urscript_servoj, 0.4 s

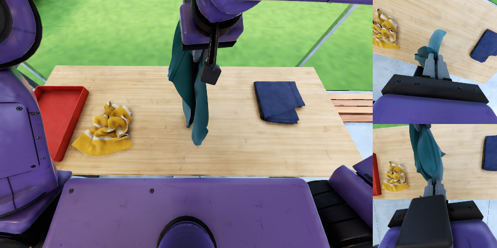R joints 149 30 77 114 -36 -94 101, 406 -32 509, 48 7 -88, 13 -99 0, 8. L joints 145 -7 45 54 11 -110 -97, 537 -12 525, 12 2 -99, 14 -99 0, 10. Torso joints 839. Base. Head 0 64. Camera 112 0 733, 44 0 -90, 0 -100 0
servoj([2.6005, 0.5304, 1.3386, 1.9953, -0.6298, -1.6408, 1.7586]) # right
rq_move(232) # right
servoj([2.5252, -0.1281, 0.7816, 0.9355, 0.1908, -1.9240, -1.6886]) # left
rq_move(229) # left
set_torso([0.839])
set_base([0.000, 0.000, 0.0000])
set_head([-0.0005, 1.1199])

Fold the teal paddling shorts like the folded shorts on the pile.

servoj([2.5337, 0.5523, 1.3764, 1.9535, -0.6657, -1.6441, 1.6413]) # right
rq_move(242) # right
servoj([2.4915, -0.1479, 0.7493, 0.8401, 0.2248, -1.9890, -1.6220]) # left
rq_move(241) # left
set_base([0.000, 0.000, -0.0003])
set_head([-0.0002, 1.1182])
